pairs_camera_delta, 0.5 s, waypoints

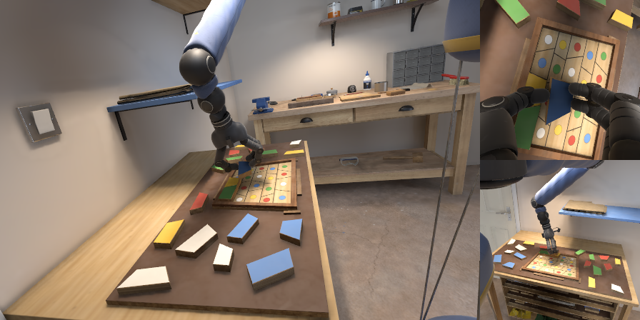R 13 20 858, 35 71 61, 93 -35 -13, 32, tips 0 -28 158, 15 23 158, -15 30 161. Base. Camera 388, -16 -93 -32

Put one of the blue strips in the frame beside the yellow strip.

position x=+28 y=+6 z=+73 rotation rx=-0.2 ry=+0.3 rz=-0.4 grip=-15 thumb thumb_x=+0 thumb_y=+5 thumb_z=-2 index index_x=+0 index_y=-1 index_z=+0 middle middle_x=+0 middle_y=-9 middle_z=-4 | base forward=+0 left=+0 turn_left=+0.1
